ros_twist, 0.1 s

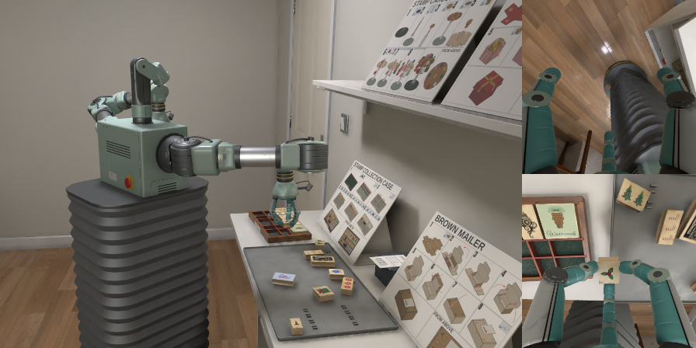R 417 -290 922, 3 -6 -100, -88 -47 0, 32, tips 0 -26 146, 22 12 146, -19 11 146. L 303 330 1114, 0 0 -100, 76 -65 0, 142, tips 0 82 147, 71 -41 147, -71 -41 147. Base. Camera -797 -1339 1507, 69 68 -25, 70 -71 2

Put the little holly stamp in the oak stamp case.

right_twist: {linear: {x: 0.062, y: 0.076, z: 0.008}, angular: {x: -0.11, y: 0.07, z: 1.37}}
right_gripper: {position: 0.017}
right_thumb: {thumb_x: 0.000, thumb_y: 0.000, thumb_z: 0.000}
right_index: {index_x: 0.000, index_y: 0.000, index_z: 0.000}
right_middle: {middle_x: 0.000, middle_y: 0.000, middle_z: 0.000}
left_twist: {linear: {x: 0.000, y: 0.000, z: 0.000}, angular: {x: 0.00, y: 0.00, z: 0.00}}
left_gripper: {position: 0.142}
left_thumb: {thumb_x: 0.000, thumb_y: 0.000, thumb_z: 0.000}
left_index: {index_x: 0.000, index_y: 0.000, index_z: 0.000}
left_middle: {middle_x: 0.000, middle_y: 0.000, middle_z: 0.000}
cmd_vel: {linear: {x: 0.000, y: 0.000}, angular: {z: 0.00}}
